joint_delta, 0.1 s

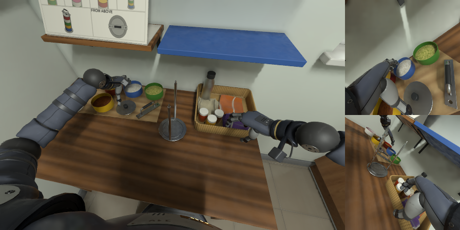R joints 60 80 -76 135 56 -33 24, 427 -196 148, 18 17 -97, 72 65 24, 59, tips 15 10 125, 24 84 126, 7 84 126, -10 40 66, -21 39 60. L joints 35 50 -31 98 40 -67 29, 610 333 105, 9 0 -100, -100 0 -9, 96, tips 15 31 112, 21 -124 112, 4 -125 113, -13 -124 111, -29 -119 89. Torso joints 693. Base. Head 8 52. Camera 124 11 597, 61 9 -79, 14 -99 0

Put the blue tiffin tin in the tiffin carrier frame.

R500500500500501501499500t500500500i500500500m500500500r500500500l500500499 L546455479422495501465500t500499501i500501501m500501500r500501501l500501501 B500500500 E501500
